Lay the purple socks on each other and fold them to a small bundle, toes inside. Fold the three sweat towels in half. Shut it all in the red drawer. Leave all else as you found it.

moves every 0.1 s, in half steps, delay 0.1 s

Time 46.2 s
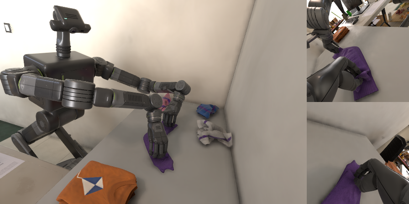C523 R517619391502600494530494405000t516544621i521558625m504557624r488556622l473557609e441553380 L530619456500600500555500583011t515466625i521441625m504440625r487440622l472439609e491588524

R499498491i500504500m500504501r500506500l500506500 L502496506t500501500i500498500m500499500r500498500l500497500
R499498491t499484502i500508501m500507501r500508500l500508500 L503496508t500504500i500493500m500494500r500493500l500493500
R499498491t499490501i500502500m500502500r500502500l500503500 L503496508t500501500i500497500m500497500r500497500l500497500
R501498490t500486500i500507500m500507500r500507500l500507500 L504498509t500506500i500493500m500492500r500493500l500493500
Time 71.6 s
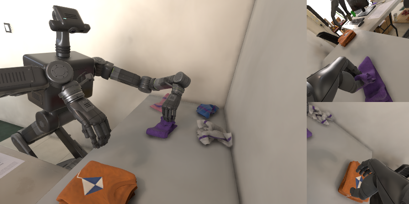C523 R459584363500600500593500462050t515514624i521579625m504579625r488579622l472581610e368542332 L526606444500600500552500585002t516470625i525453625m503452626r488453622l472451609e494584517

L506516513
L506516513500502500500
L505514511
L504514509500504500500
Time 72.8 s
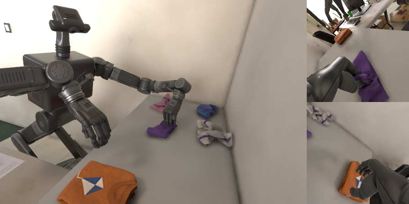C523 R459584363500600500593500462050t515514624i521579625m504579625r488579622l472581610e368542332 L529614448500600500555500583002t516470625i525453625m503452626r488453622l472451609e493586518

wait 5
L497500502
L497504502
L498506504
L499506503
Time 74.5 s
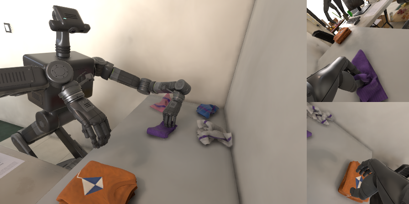C523 R459584363500600500593500462050t515514624i521579625m504579625r488579622l472581610e368542332 L528616448500600500556500583007t515466625i521445627m504443625r488445621l473444609e492587519

Lt500494499i499496498
Lt500498499i500495498m501497500r500497500l500496500
Lt500500499m500497499
Lt499502499m500496499r500496500l500496500
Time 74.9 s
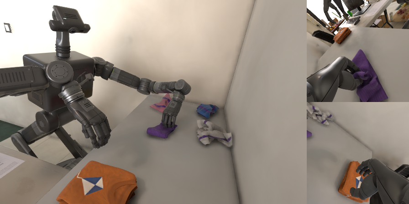C523 R459584363500600500593500462050t515514624i521579625m504579625r488579622l472581610e368542332 L528616448500600500556500583009t515463624i521437624m505440626r488442621l473440609e492587519

L499498503t499505499i500499501m500495499r500496500l500495500
Lt499508500i500499502m500495500r500495500l500494500
Lt500508500r500495500l500495500
L499498503t500507501i500498501m499497501r500495500l500495500
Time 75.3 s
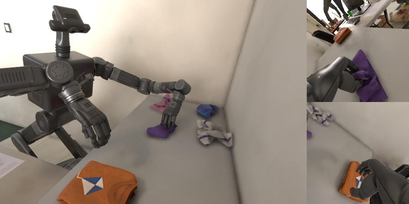C523 R459584363500600500593500462050t515514624i521579625m504579625r488579622l472581610e368542332 L528616449500600500556500583019t515468624i521435625m505434625r488437621l473434609e492587519

Lt500505501i500497500r500495500l500496500
L498498504
Lm500499500
hold
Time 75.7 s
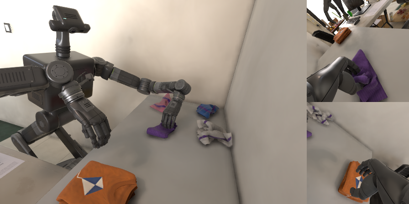C523 R459584363500600500593500462050t515514624i521579625m504579625r488579622l472581610e368542332 L528616449500600500556500583027t514474625i521432625m504432625r488431621l473430609e492587519

hold
Lt501502500i500498500m500498500r500499500l500498500
Lr500498500l500497500
L499498503m500498500
Ll500499500
Lt500502500i500498500m500498500r500498500l500499500
Lm500498500l500498500
hold
Ll500499500
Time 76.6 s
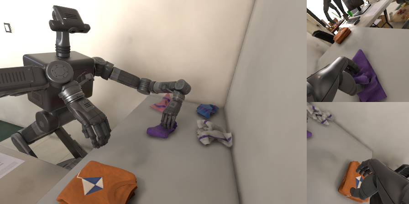C523 R459584363500600500593500462050t515514624i521579625m504579625r488579622l472581610e368542332 L529616449500600500556500583035t515478625i521428625m504428625r488427622l472425609e492587519

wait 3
L498492501t500501500i500499500r500499500
L498486501m500499500l500499500
L498482501
L498482501t500502500i500499500r500499500
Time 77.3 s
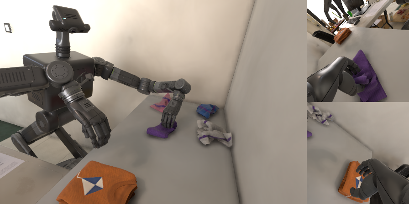C523 R459584363500600500593500462050t515514624i521579625m504579625r488579622l472581610e368542332 L528614449500600500556500583036t515479625i521427625m504427625r488427622l472425609e492587519

L500480500
L500478500i500499500m500499500r500499500l500499500
L498478501
L497478502t500501500i500499500m500499500r500499500l500499500
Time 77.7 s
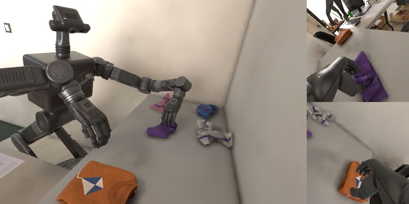C523 R459584363500600500593500462050t515514624i521579625m504579625r488579622l472581610e368542332 L529611449500600500556500583039t515480625i521426625m504426626r488426622l472424609e493585518

L497478499m500499500
L497478499t500502500i500499500m500499500r500499500l500499500
L497478499i500499500r500499500
L497480499i500498500m500499500r500498500l500498500
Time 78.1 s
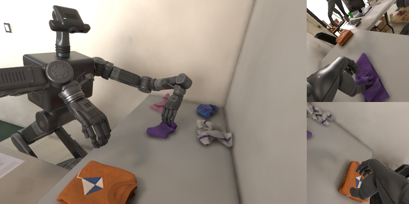C523 R459584363500600500593500462050t515514624i521579625m504579625r488579622l472581610e368542332 L528607449500600500556500583041t515482625i521425625m504425626r488425622l472423609e494583518

L497482499i500499500m500499500
L496486498t500501500i500498500m500498500l500498500
L498488497i500499500r500499500
L498492497t500502500i500498500m500498500r500498500l500498500
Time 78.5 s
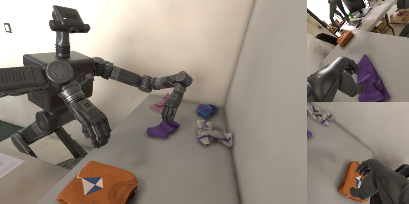C523 R459584363500600500593500462050t515514624i521579625m504579625r488579622l472581610e368542332 L528604448500600500556500583044t514482625i521423625m504423626r487423622l472421609e494582517

L495494496
L491498494t501502500i500498500m500498500r500498500
L487498487498498501500l500499500
L484500482t500502500i500498500m500498500r500498500l500498500
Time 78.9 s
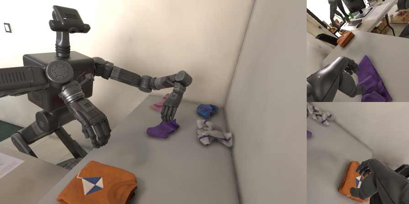C523 R459584363500600500593500462050t515514624i521579625m504579625r488579622l472581610e368542332 L527604446500600499555500583048t515484625i521422625m504421626r487421622l472419609e494582516

L480498477t500502500
L477500475501498502500t500502500i500498500m500498500r500498500l501498500
L474500471t500502500
L474500471t500502500i500498500m500498500r500498500l500498500
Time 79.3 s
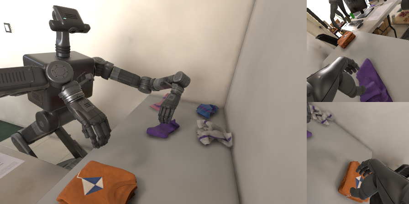C523 R459584363500600500593500462050t515514624i521579625m504579625r488579622l472581610e368542332 L523604441499600500554501584052t515486625i521420625m504419626r487419622l473417610e494584514

L474500471e499502491
L475500473498498501500t500502500i500498500m500498500r500498500l500498500
L478500476
L480500480t500502500i500498500r500498500l500499500
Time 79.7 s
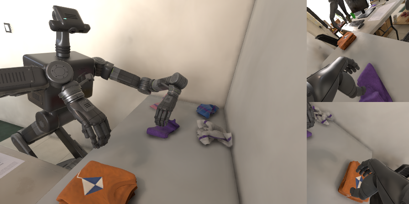C523 R459584363500600500593500462050t515514624i521579625m504579625r488579622l472581610e368542332 L518604435499600499553501585055t515488625i521418625m504418626r487417622l472415609e494585512

L483502485i500499500r500499500
L487502487498498501500
L489502490500498500500
L490504492
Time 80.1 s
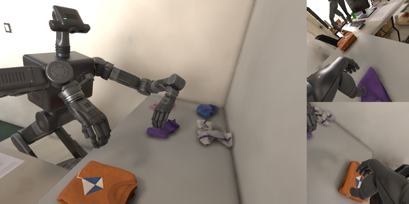C523 R459584363500600500593500462050t515514624i521579625m504579625r488579622l472581610e368542332 L515605432498600499553502585057t515489625i521417625m504417626r487416622l472414610e493586511

L491506494
L494508494
L495508496499498498500
L495510496
